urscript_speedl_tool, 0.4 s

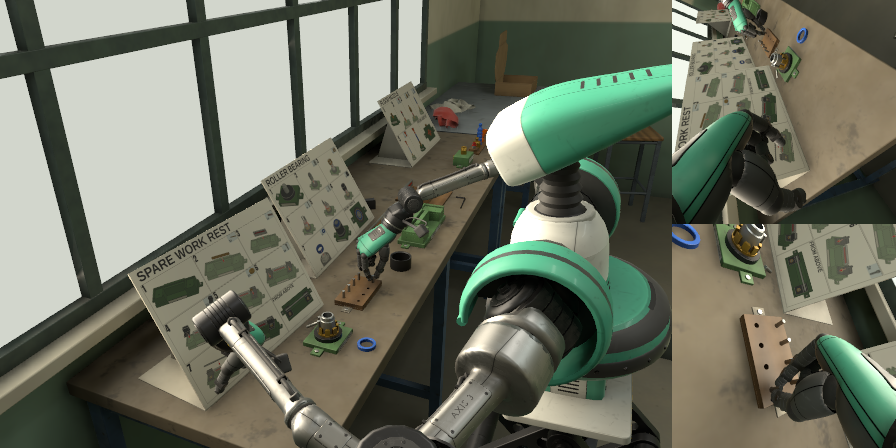R 71 745 1282, -1 99 14, -94 4 -34, 0, tips 15 37 124, 17 56 126, 7 43 69, -10 40 61, -22 40 56. L -196 635 773, -40 91 12, -41 -6 -91, 39, tips 15 -10 125, 15 -83 126, 6 -44 74, -10 -40 66, -22 -39 59. Base. Camera 782, -1 42 91, 100 3 0

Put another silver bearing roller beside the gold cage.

speedl(in_tool([-0.001, 0.000, -0.007, 0.00, 0.00, 0.00]), a=5) # right
rq_move(254) # right
set_thumb([0.000, 0.000, 0.000]) # right
set_index([0.000, 0.000, 0.000]) # right
set_middle([0.000, 0.000, 0.000]) # right
set_ring([0.000, 0.000, 0.000]) # right
set_little([0.000, 0.000, 0.000]) # right
speedl(in_tool([0.000, 0.000, 0.000, 0.00, 0.00, 0.00]), a=5) # left
rq_move(152) # left
set_thumb([0.000, 0.000, 0.000]) # left
set_index([0.000, 0.000, 0.000]) # left
set_middle([0.000, 0.000, 0.000]) # left
set_ring([0.000, 0.000, 0.000]) # left
set_little([0.000, 0.000, 0.000]) # left
set_base([0.000, 0.000, 0.000])
